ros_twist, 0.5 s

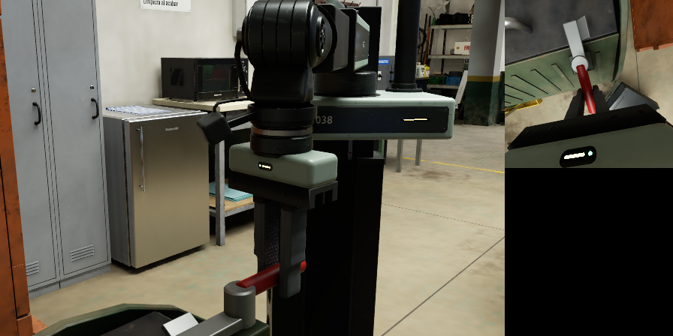R 709 -214 952, 0 0 -100, -73 -69 1, 20. Camera 1229 -270 1194, -97 5 -22, 5 100 0

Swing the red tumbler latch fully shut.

twist: {linear: {x: 0.000, y: 0.000, z: -0.001}, angular: {x: 0.00, y: 0.01, z: 0.00}}
gripper: {position: 0.100}
